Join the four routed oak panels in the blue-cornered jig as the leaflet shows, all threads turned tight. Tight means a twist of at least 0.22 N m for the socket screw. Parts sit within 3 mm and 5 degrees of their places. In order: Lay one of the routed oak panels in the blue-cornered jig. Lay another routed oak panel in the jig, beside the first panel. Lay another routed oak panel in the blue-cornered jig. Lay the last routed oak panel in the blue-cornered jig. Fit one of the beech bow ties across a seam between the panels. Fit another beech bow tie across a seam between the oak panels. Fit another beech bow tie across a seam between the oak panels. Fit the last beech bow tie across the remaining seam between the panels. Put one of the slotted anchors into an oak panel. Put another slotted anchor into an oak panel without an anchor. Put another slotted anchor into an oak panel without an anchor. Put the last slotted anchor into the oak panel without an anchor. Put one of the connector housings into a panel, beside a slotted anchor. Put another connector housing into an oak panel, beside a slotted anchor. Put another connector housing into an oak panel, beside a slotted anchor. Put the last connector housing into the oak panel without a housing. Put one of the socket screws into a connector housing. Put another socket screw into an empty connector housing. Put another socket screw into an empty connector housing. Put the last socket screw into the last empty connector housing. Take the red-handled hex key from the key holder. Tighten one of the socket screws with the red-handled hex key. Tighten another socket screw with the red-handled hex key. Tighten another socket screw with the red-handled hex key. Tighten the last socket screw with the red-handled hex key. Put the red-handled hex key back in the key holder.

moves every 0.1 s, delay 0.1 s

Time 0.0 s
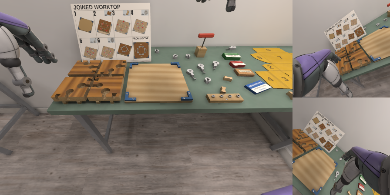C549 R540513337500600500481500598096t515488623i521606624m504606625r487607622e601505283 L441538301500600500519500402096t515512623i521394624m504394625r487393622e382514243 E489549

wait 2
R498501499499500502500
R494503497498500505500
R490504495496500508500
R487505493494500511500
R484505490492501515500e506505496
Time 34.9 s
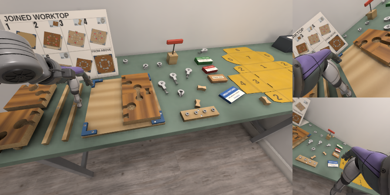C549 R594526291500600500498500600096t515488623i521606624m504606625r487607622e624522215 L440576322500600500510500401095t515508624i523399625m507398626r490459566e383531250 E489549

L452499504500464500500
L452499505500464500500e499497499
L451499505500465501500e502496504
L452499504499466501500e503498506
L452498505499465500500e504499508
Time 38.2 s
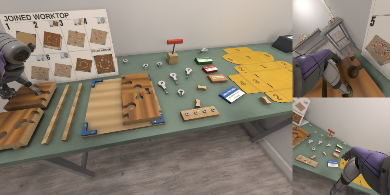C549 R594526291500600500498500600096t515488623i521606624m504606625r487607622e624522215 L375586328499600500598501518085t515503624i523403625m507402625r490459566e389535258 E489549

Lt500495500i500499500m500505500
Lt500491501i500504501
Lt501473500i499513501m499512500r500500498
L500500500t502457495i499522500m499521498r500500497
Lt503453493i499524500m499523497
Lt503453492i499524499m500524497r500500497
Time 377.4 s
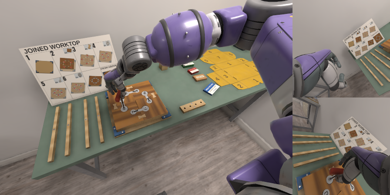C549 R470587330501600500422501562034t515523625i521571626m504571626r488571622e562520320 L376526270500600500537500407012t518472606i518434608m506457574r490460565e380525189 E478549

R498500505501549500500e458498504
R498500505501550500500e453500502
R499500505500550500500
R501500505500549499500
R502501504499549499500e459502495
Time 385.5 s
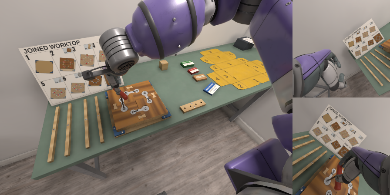C549 R469580330501600501443500582034t515523625i521571626m504571626r488571622e552506318 L376526270500600500537500407012t518472606i518434608m506457574r490460565e380524189 E478549

R504501498499457500500e525498495 Le500500500
R503500499499461500500e516496495 Le500501502
R502499500499466501500
R502500501499467501500e512524504
R503500501500465500500e513543508
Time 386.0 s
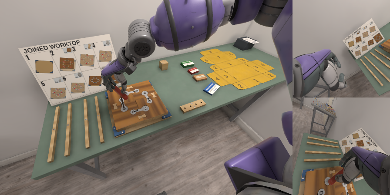C549 R471580329500600500403500522034t515523625i521571626m504571626r488571622e564507316 L376526270500600500537500407012t518472606i518434608m506457574r490460565e380525190 E478549

R504501501500463500500e504550509
R505503500500461500500e494542508
R503501501501464500500
R502505500500468500500
R502509500500478500500
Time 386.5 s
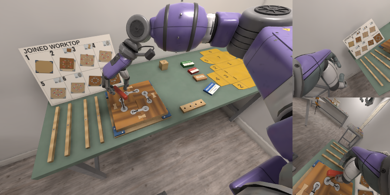C549 R473581329500600500410500457034t515523625i521571626m504571626r488571622e564526320 L376526270500600500537500407012t518472606i518434608m506457574r490460565e380524189 E478549

R501512501500489500500
R501513500
R500511500501503500500
R498507500501519499500
R497503499500534499500e518486496
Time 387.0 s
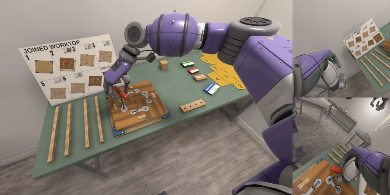C549 R473587329500600500414500449034t515523625i521571626m504571626r488571622e561532321 L376526270500600500537500407012t518472606i518434608m506457574r490460565e380524189 E478549

R497500499500539501500
R497500499500538501500
R496500500500537501500
R496500500500536500500e500489499
R497500500500537500500e498507501
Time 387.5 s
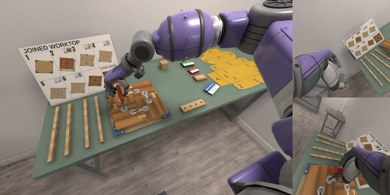C549 R471587329500600501401500516034t515523625i521571626m504571626r488571622e567523319 L376526270500600500537500407012t518472606i518434608m506457574r490460565e380524189 E478549

R497500503500540500500
R496500505500544501500
R496500504500547501500
R497500504500549500500
R498500505501549500500
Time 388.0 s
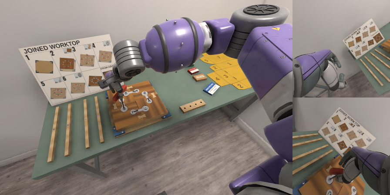C549 R470587330500600499443500582034t515523625i521571626m504571626r488571622e560526321 L376526270500600500537500407012t518472606i518434608m506457574r490460565e380524189 E478549

R499500505501549500500e452497502
R500500505500548499500e454495500
R501500504500549499500e455498497
R502501503499550499500e456488494
R502500504500549499500i500499499e458476490
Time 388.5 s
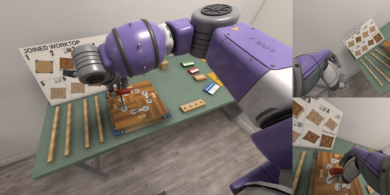C549 R469587333499600500530500595034t515523625i521571626m504571626r488571622e537527322 L376526270500600500537500407012t518472606i518434608m506457574r490460565e380525189 E478549

R503500504500549499500e464486490
R504499503500548500500e470491490
R504501501500542500500e475490490
R503499501501534500500e480490491
R502499500500521500500t500500499
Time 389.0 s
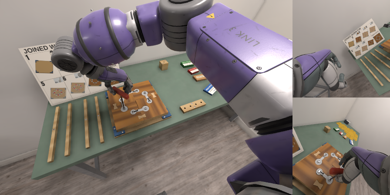C549 R471587334500600500592500539033t515523625i521570625m504571626r488571622e519519317 L376526270500600500537500407012t518472606i518434608m506457574r490460565e380524189 E478549

hold
hold
hold
hold
R498497501500488500500t500500501
R497492501500475500500
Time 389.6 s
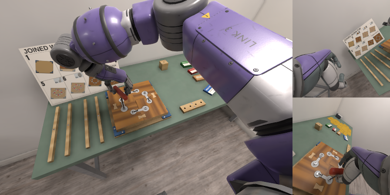C549 R472587334500600500596500528034t515522624i521570625m504571626r488571622e517518316 L376526270500600500537500407012t518472606i518434608m506457574r490460565e380524189 E478549

R496487499500463500500
R496486498500454500500e523477502
R496488497500450500500e529479503
R497492496500449500500e535484504
R498496495500449500500e538489504
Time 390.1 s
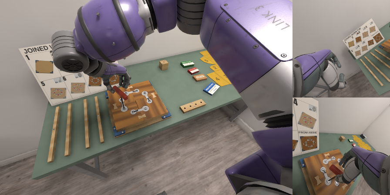C549 R470581334500600500554500584034t515522625i521570625m504571626r488571622e527509317 L376526270500600500537500407012t518472606i518434608m506457574r490460565e380524189 E478549

R499499495500448500500e543494504
R500501495499449500500e545499503
R501499496499450500500e547502501
R502500496500449500500e546506499
R503501496500450500500e541507498
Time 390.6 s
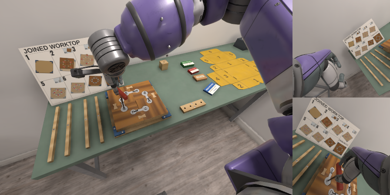C549 R469580331501600500461500592034t515522625i521570625m504571626r488571622e549506318 L376526270500600500537500407012t518472606i518434608m506457574r490460565e380524189 E478549

R503500497499457500500e530503497
R503500499499463500500e519497496
R503500500499464500500
R503500500499466501500
R502501500500467501500e512528505
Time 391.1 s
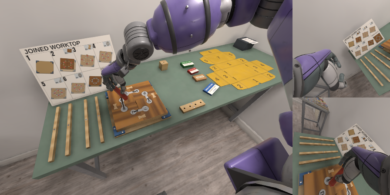C549 R470581329501600500407501536034t515522625i521570625m504571626r488571622e563508317 L375527270500600500537500407012t518472606i518434608m506457574r490460565e380525189 E478549

R502500500500466501500e508543508
R504501500500461499500e500551509
R505499501500455500500
R505503501500458500500
R503504501500463500500
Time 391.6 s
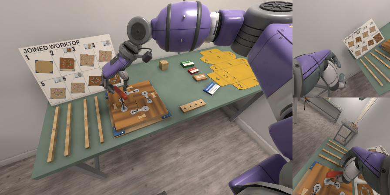C549 R472580329501600500405500468034t515522625i521570625m504571626r488571622e565526320 L376526270500600500537500407012t518472606i518434608m506457574r490460565e380524189 E478549

R501508501500475500500
R501511500500486500500
R501513500501494500500
R500512500
R500508500
